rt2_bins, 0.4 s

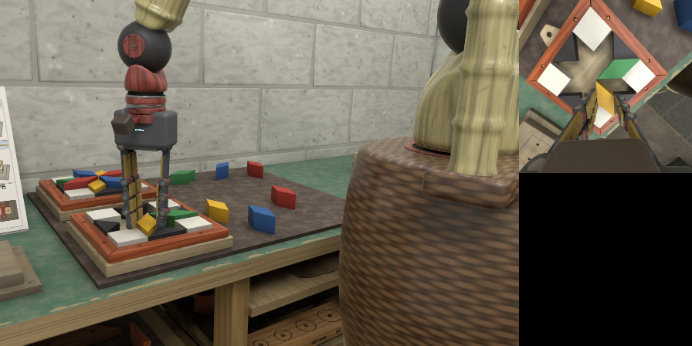R 477 267 932, -1 0 -100, -83 -56 0, 34. Base. Camera -138 673 1186, 65 -73 -23, -74 -67 5

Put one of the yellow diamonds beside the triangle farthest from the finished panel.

0 128 128 128 128 128 128 161 128 128 128
